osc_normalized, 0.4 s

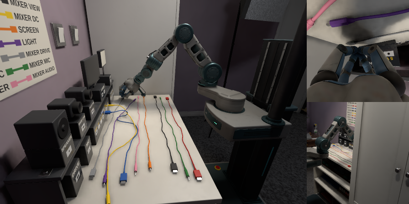R 654 -309 46, 63 -37 -69, 78 32 54, 6, tips 0 -12 158, 11 0 158, 0 13 159, -11 0 158. Base. Camera 553 721 430, -10 -91 -40, -99 10 1

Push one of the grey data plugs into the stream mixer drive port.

[0.056, -0.002, -0.116, -0.005, 0.040, 0.030, 1.00, 0.000, 0.000, 0.000, 0.000, 0.000, 0.000, 0.000, 0.000, 0.000, 0.000, 0.000, 0.000, 0.000, 0.000, 0.000]
